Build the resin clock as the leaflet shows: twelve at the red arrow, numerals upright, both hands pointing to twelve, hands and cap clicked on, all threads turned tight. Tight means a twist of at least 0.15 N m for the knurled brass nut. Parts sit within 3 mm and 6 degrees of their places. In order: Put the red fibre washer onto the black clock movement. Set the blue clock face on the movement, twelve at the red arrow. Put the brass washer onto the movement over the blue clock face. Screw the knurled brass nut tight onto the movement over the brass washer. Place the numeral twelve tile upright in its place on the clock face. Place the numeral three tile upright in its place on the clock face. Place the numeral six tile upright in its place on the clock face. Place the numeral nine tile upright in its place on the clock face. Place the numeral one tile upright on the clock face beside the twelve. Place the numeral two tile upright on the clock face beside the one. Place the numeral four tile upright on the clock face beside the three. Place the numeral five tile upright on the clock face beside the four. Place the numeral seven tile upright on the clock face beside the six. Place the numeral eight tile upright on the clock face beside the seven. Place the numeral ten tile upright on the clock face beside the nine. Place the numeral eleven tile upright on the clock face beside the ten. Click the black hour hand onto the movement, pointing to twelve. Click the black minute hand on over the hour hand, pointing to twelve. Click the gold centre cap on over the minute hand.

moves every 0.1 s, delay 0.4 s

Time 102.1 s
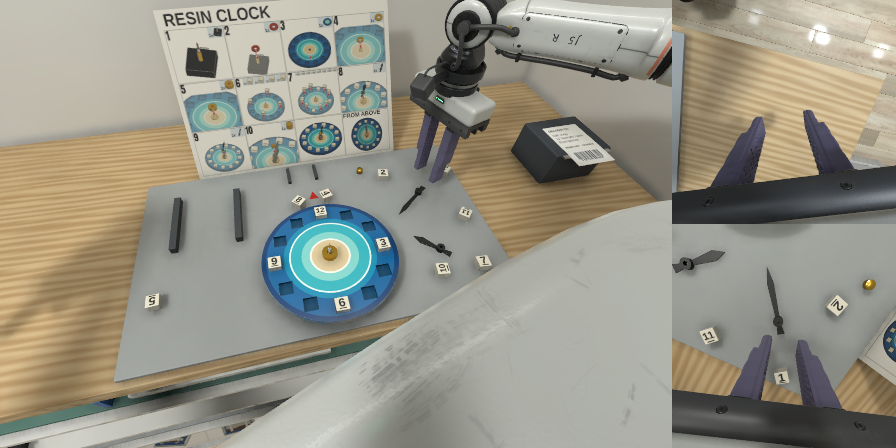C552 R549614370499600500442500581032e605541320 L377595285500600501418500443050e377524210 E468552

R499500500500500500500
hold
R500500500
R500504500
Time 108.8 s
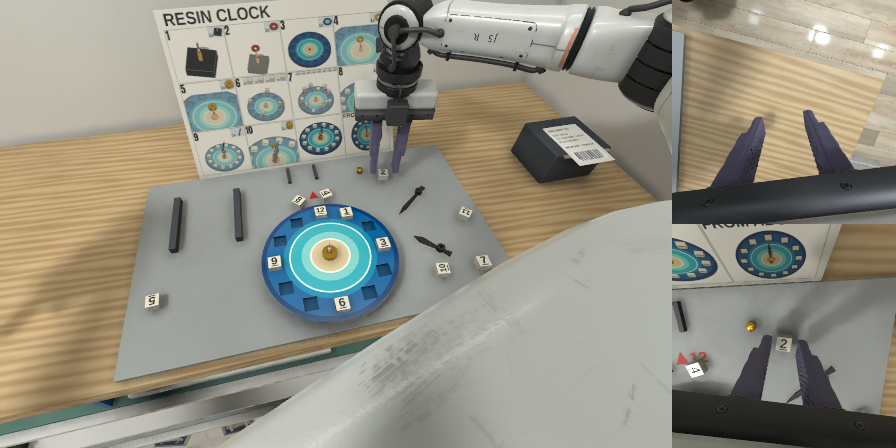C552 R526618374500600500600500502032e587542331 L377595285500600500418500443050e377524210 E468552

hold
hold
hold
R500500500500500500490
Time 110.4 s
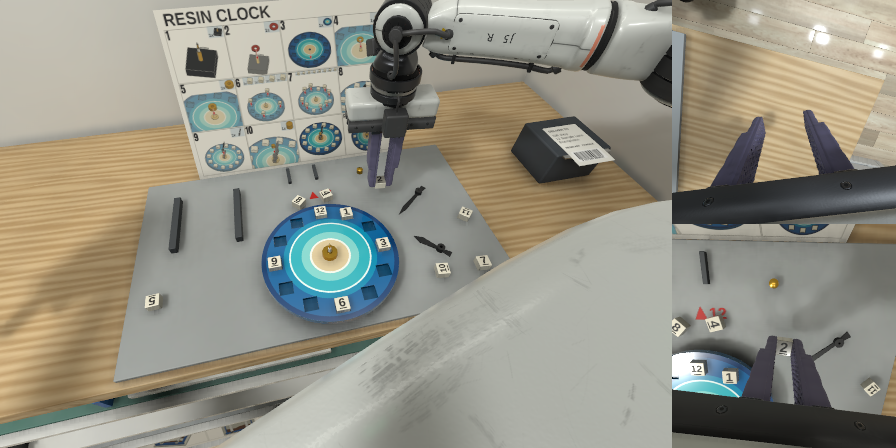C552 R521611357500600501600500510019e591540329 L377595285500600500418500443050e377524210 E468552

R498507491
hold
hold
hold
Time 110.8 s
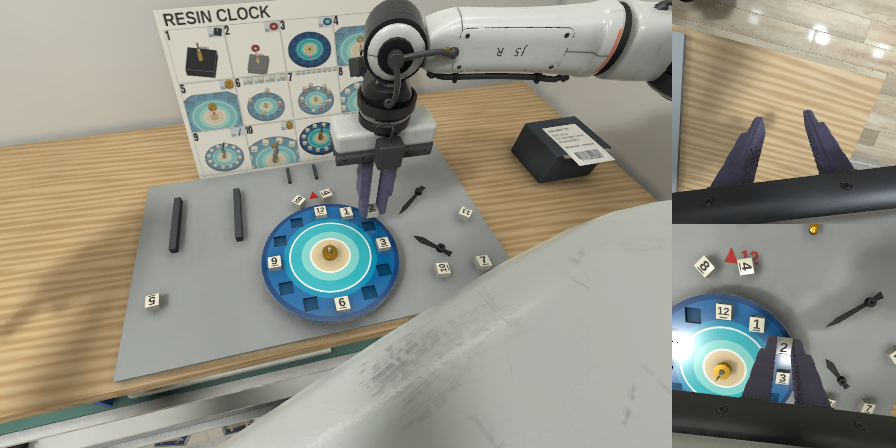C552 R516610339500600501598500518019e591539329 L377595285500600501418500443050e377524210 E468552

R500504500
R500507500500499500500
R500507501
R500506501
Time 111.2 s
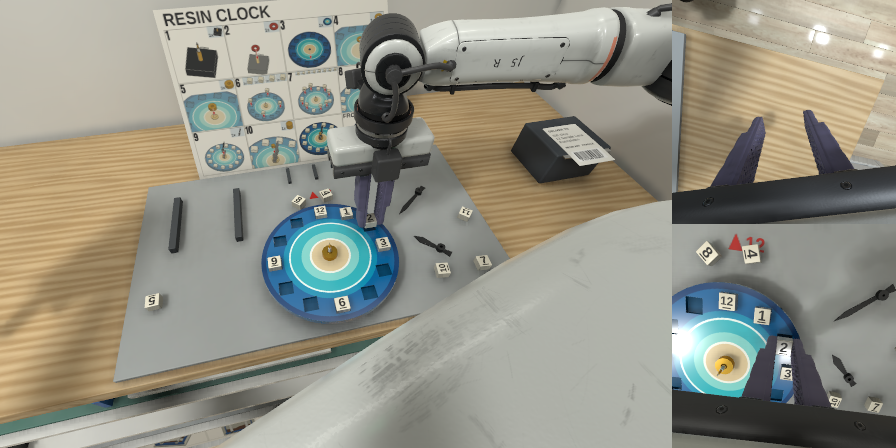C552 R516611337500600500598500519019e590540330 L377595285500600500418500443050e377524210 E468552

R500504500
R500503500
hold
hold
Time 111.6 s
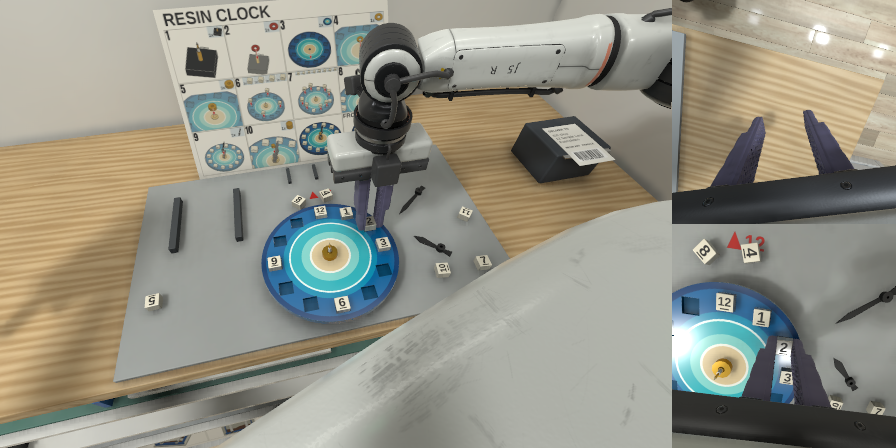C552 R516614337500600500598500520019e590541330 L377595285500600500418500443050e377524210 E468552

hold
hold
R500501500500500500510
R500501500500500500509
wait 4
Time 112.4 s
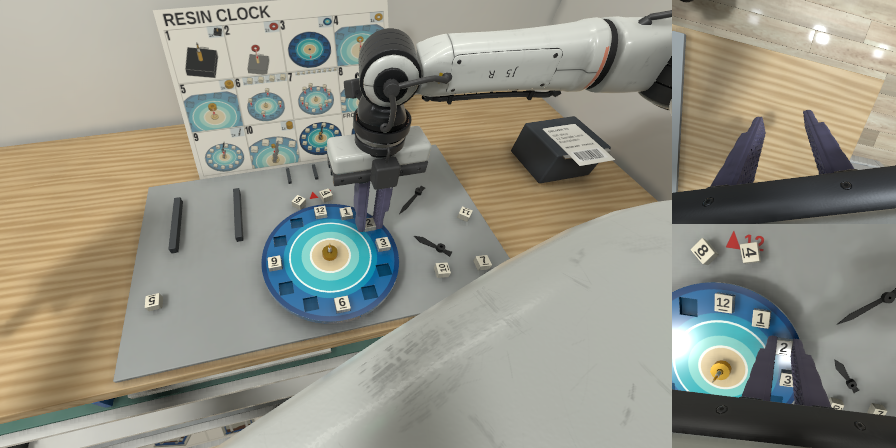C552 R516615337500600500598500520019e590541330 L377595285500600500418500443050e377524210 E468552

R498493501
R496481505500499500500
R487477516500495500504
R473481531500489500500
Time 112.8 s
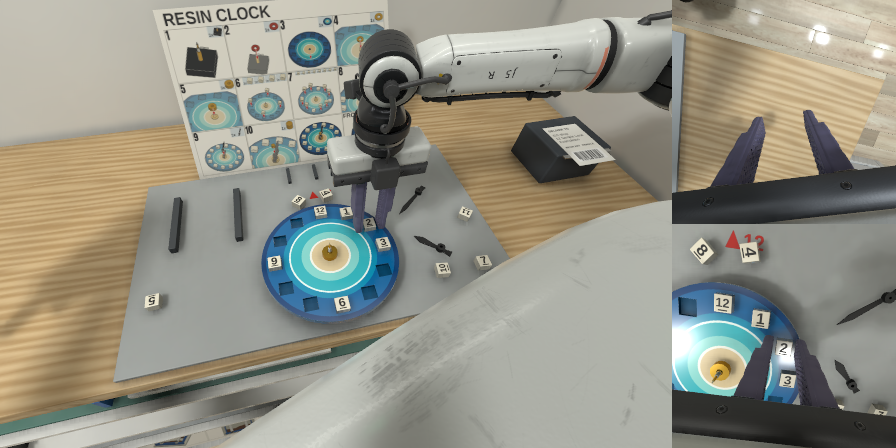C552 R516615337500600500598500520028e590541330 L377595285500600500418500443050e377524210 E468552

R465493540500486500500
R463508543500486500500e459501512
R471519534500489500500e466503509
R484523520501493501500e481506504
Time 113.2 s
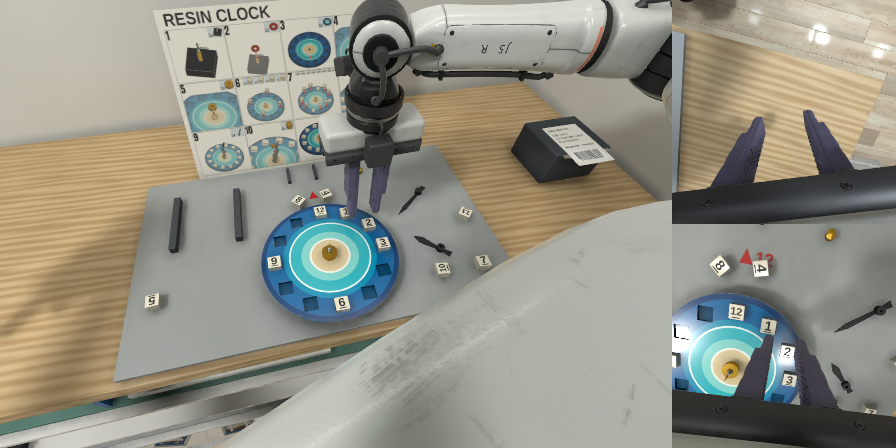C552 R511608342500600500597500526028e587539331 L377595285500600501418500443050e377524210 E468552

R494519509e494507501
R499509503e500504500
Re500502500
hold
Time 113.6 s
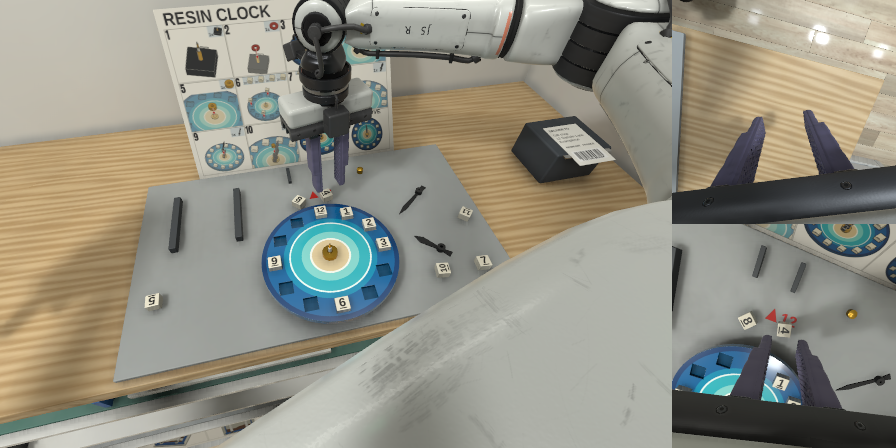C552 R498611358501600499590500543032e570539336 L377595285500600500418500443050e377523210 E468552

R500501500
hold
hold
R500508500500499500500
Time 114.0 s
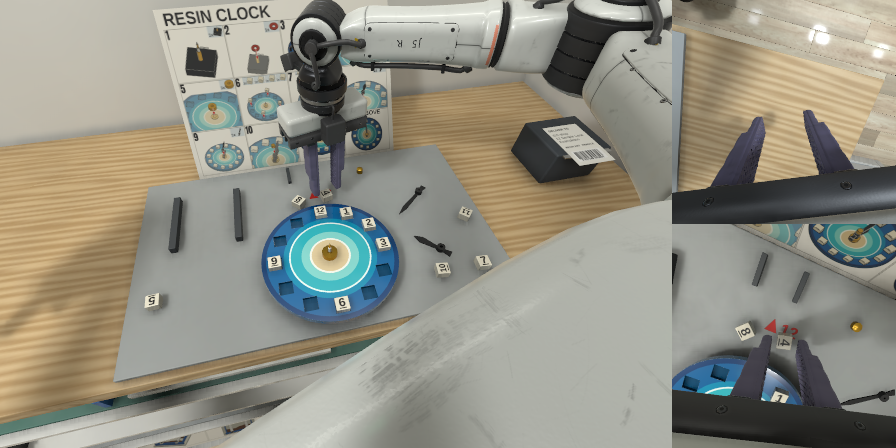C552 R497615359500600500590500544032e569542337 L377595285500600501418500443050e377524210 E468552

R500515500500499500481
R500513500
R500506500
hold
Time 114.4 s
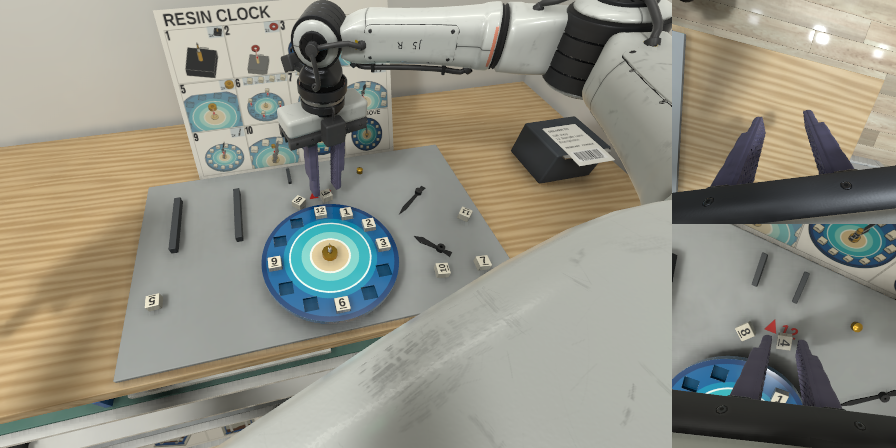C552 R497616359499600500590500544032e569542337 L377595285500600500418500443050e377524210 E468552

hold
hold
R500488500
R502475497500497500490
